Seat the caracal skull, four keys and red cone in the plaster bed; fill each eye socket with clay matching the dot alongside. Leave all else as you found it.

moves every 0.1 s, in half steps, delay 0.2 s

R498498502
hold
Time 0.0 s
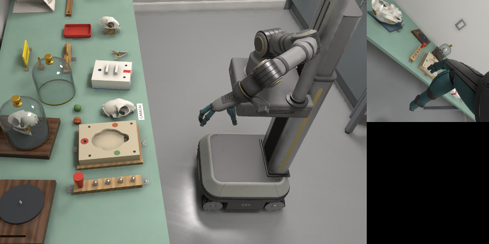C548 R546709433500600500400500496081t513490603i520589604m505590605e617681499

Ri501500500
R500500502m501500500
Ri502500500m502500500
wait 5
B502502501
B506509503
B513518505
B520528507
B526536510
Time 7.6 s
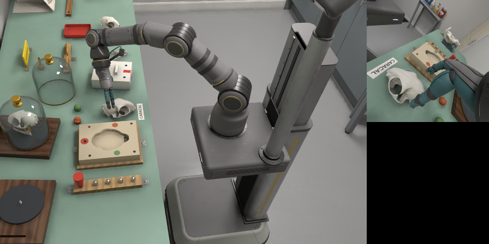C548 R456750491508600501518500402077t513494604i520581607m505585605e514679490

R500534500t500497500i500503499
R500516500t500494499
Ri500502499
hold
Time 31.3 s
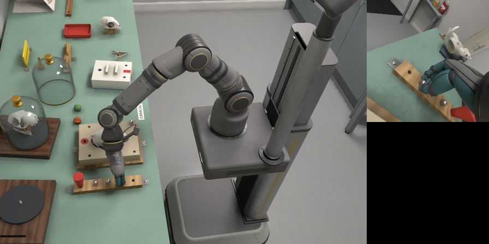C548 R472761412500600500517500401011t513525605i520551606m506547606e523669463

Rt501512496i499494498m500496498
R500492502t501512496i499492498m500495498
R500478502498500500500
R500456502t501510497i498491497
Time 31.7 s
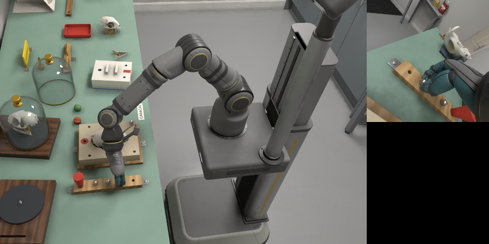C548 R472761412500600500517501401007t513529604i520551605m505546604e523669463

R501436504
R505432517
R514442542
R523462570
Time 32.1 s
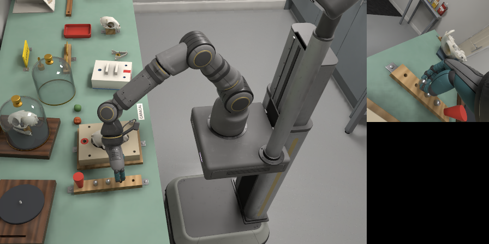C548 R472753412500600500517500401006t513529604i520550606m505545604e526667464

R533482592t502511497m500498499
R535494601t502512496i498491497
R535500601t502514495i498490496m500497498
R528504583t502515495i498489496m500496498
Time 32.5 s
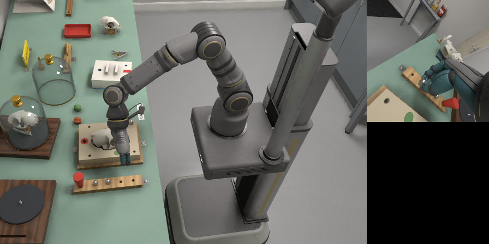C548 R476747424499600500517500401006t513529604i520551606m505545604e533662469

R519512557
R510514531i498488496
hold
hold
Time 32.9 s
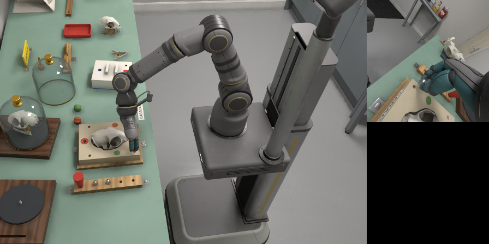C548 R481748437499600499517499401006t513529604i520551606m505545604e538659473

R500502502
hold
hold
hold
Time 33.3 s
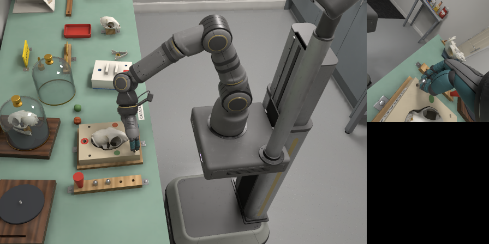C548 R481750438500600500517500401006t513529604i521551606m505545604e538659473

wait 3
R496506499
R493514496
R493520496
R496522497i497487495m500496499
R500520500
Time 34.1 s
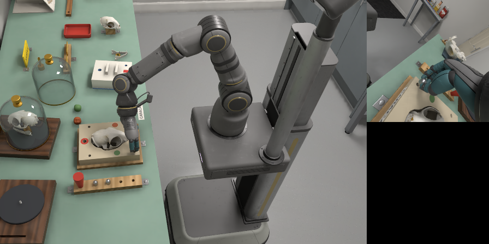C548 R481751438500600500517500401006t513529604i521551606m505545604e537659473

R500516502
R500510502
hold
R500502500
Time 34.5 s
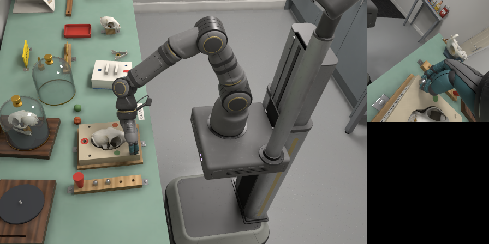C548 R481754438500600500517500401006t513529604i520551606m506545605e535661473

hold
hold
Rt501508498i499493498m500499500
Rt500501500i500501500m500501500
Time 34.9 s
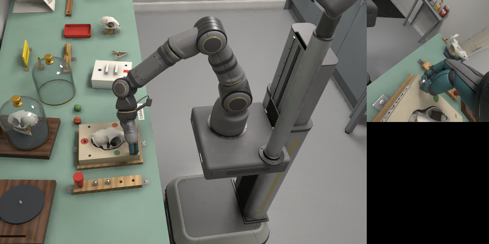C548 R481755438500600500517500401006t513529604i520550606m506544605e534661473

Rt500499500
Rt500499500i500502500m500502500
Rt500498499i500502500m500503500
Rt500498499i500503500m500504500
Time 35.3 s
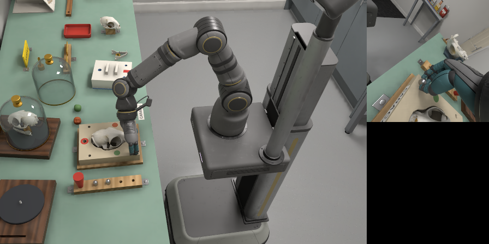C548 R481755438500600500517500401009t513527604i521552606m505545605e534661473

Rt500492500i500508500m500513500
Ri499509499
Rt500496501i499505500m500508501
Ri499501500
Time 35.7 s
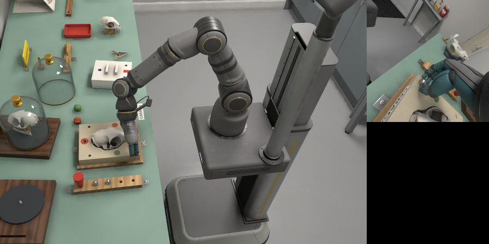C548 R481755437500600500517500401019t513523604i521557606m506553605e534661473

R498488502i500498500
R498470500
R492460490
R483466474
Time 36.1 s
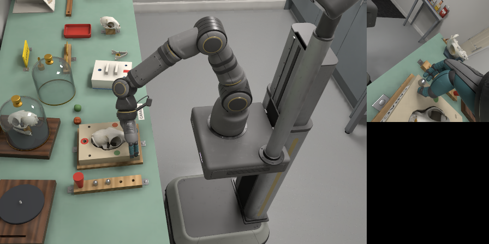C548 R481754437500600500517500401026t513520605i520559605m506558606e535661473

R467480451
R451492429
R440500413
R435504406
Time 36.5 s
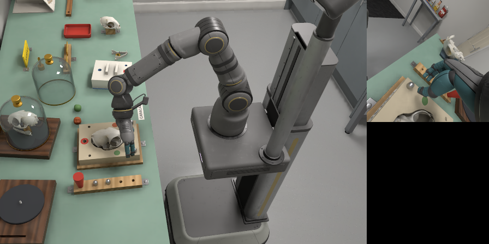C548 R477749432500600500517500401025t513520605i520558605m506558606e535660472

R439510408
R447518418
R461532439
R476550465e467536473
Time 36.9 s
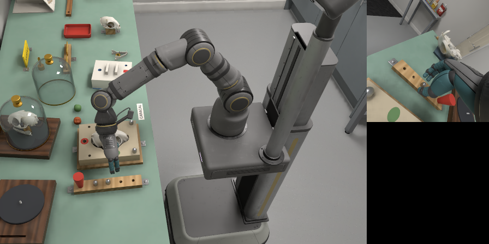C548 R466750416500600500517500402025t513520605i520558605m506558606e525667466

R489554486
R496548497500500500500
R500534502
hold
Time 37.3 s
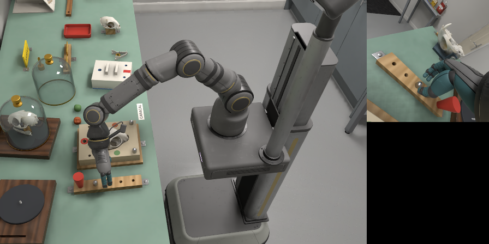C548 R462758410500600500517500402025t513520605i520558605m506558606e519674462

hold
hold
hold
hold
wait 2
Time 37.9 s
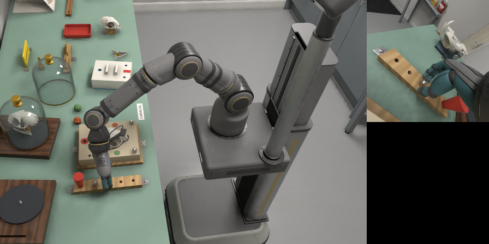C548 R463761410500600500517500402025t513520605i520558605m506558606e517675461

Rt500506500i500496500m500494500
hold
Rt500506500i500496500m500494500
Rt500506500i500495500m500494500
Rt500505500m500494500
Rt500501499i500495500m500494499
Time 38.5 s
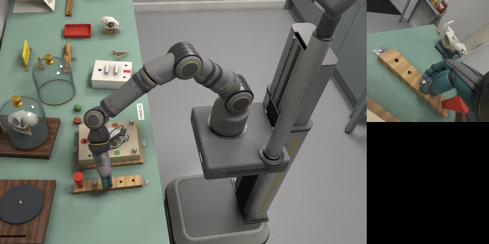C548 R463761410500600500517500401015t513526605i520554605m506552606e517675461

Rt500502499i500499500m500498499
Rt501509497i499497499m500497498
Rt502517495i499495498m499495497
Rt502520493i499492497m499492496
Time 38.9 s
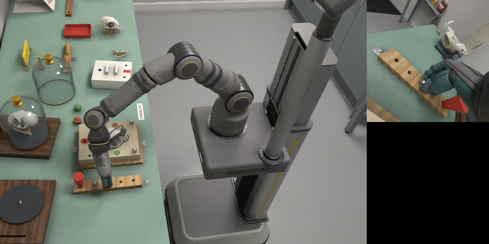C548 R463761410500600500517500402010t513526605i520551606m506548606e517675461

R500492502
R500476500i498491497
R500456500t502516494
R500436502i497489496m500495498
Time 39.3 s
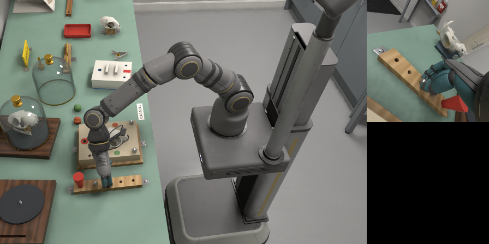C548 R462761410500600500517500401006t513531604i521552605m505546604e517675461

R489432516
R475444536
R454464558
R438482577
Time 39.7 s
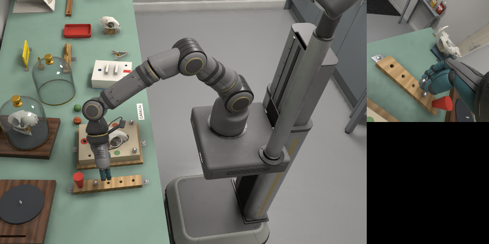C548 R462750411500600500517500402005t513531604i520552606m505545604e520672462

R432494584
R434500585
R447506571t501515494m500497498
R464512550
